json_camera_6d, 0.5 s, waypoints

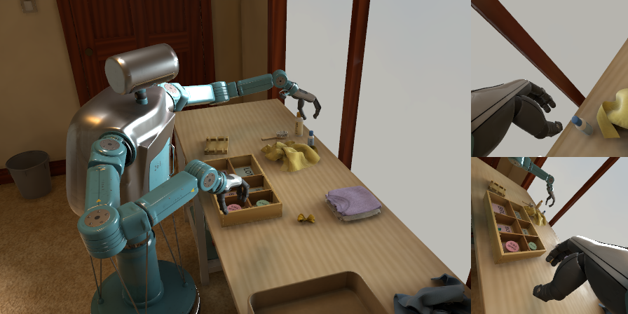R -7 141 1280, 15 79 59, 64 -53 55, 54, tips 15 12 124, 21 81 125, 4 82 125. L 336 -185 1908, 21 86 47, -98 17 12, 30, tips 15 -24 124, 24 -69 125, 7 -69 125. Base. Camera 915, -3 -87 -48
{"right": {"position": [-0.007, 0.141, 1.280], "rotation": [-0.753, -0.299, 0.586, 0.641, -0.532, 0.552], "gripper": 0.054, "thumb": [0.015, 0.012, 0.124], "index": [0.021, 0.081, 0.125], "middle": [0.004, 0.082, 0.125]}, "left": {"position": [0.336, -0.185, 1.908], "rotation": [-0.026, 0.483, -0.875, -0.978, 0.170, 0.123], "gripper": 0.030, "thumb": [0.015, -0.024, 0.124], "index": [0.024, -0.069, 0.125], "middle": [0.007, -0.069, 0.125]}, "base": [0.000, 0.000, 0.000]}

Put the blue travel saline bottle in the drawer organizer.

{"right": {"position": [-0.007, 0.141, 1.279], "rotation": [-0.753, -0.299, 0.586, 0.641, -0.533, 0.552], "gripper": 0.055, "thumb": [0.015, 0.011, 0.124], "index": [0.021, 0.081, 0.125], "middle": [0.004, 0.082, 0.125]}, "left": {"position": [0.349, -0.121, 1.920], "rotation": [-0.024, 0.486, -0.874, -0.977, 0.174, 0.123], "gripper": 0.030, "thumb": [0.015, -0.024, 0.124], "index": [0.024, -0.069, 0.125], "middle": [0.007, -0.069, 0.125]}, "base": [0.000, 0.000, 0.000]}
